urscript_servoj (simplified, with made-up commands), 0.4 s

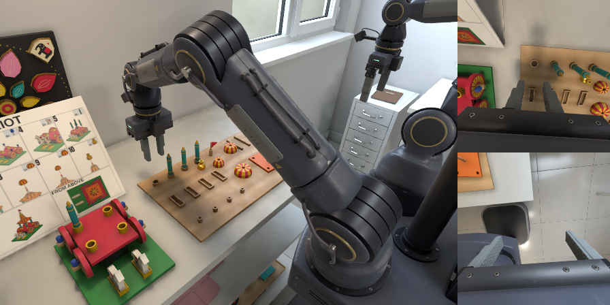R joints -5 -20 -10 121 -24 78 0, 251 -319 263, 0 0 -100, 0 -100 0, 110. L joints 0 46 -1 68 -22 67 8, 589 247 132, 0 1 -100, 0 -100 -1, 32. Torso joints 486. Base. Camera -23 580 600, 57 -59 -57, -71 -71 3
right: servoj([-0.0856, -0.3543, -0.1802, 2.1169, -0.4210, 1.3560, 0.0010])
right: rq_move(0)
left: servoj([0.0071, 0.8027, -0.0114, 1.1868, -0.3797, 1.1756, 0.1345])
left: rq_move(181)
set_torso([0.486])
set_base([0.000, 0.000, 0.0000])

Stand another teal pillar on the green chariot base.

left: servoj([-0.0791, 0.8811, -0.0092, 1.1345, -0.3766, 1.1789, 0.2248])
set_base([0.000, 0.000, 0.0003])
